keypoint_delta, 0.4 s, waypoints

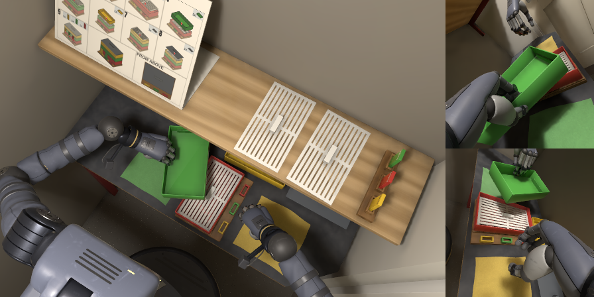R 112 1223 198, 0 100 0, -50 0 87, 35, tips 15 22 125, 21 72 126, 4 72 126, -12 72 122, -27 74 109. L -153 1252 417, 30 95 -1, -91 29 29, 0, tips 17 -40 123, 21 -53 126, 4 -50 125, -11 -48 120, -26 -48 109. Base. Camera 2115, 2 94 35, 100 -3 0

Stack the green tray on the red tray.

R500500500502500496498500504t500500500m500500500r500499500l499500501 L561511476497500479490500467t493476489i498518492m501508496r500503499l499501499
